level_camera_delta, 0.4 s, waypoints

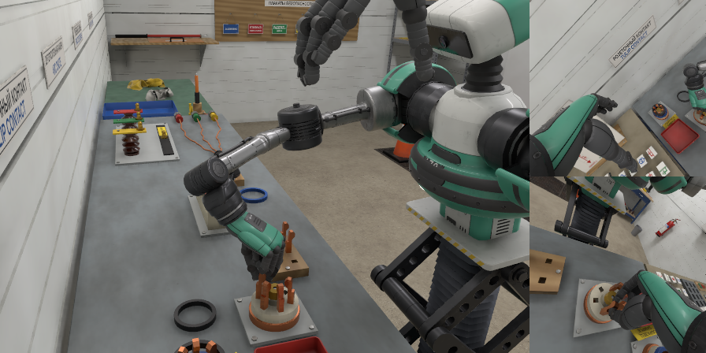R 10 495 700, 0 100 -1, 97 0 -23, 3, tips 15 33 124, 16 57 126, 7 45 63, -10 43 56, -22 41 51. L 100 66 430, 0 100 1, 99 0 12, 96, tips 15 12 123, 21 -106 124, 4 -106 125, -13 -107 122, -28 -104 102. Base. Camera 591, 1 39 92, 100 -2 0

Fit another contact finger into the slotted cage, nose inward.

R500505500500500500505t500497500i500503500m500500500r500500500l501499500 L500500500 B500500500
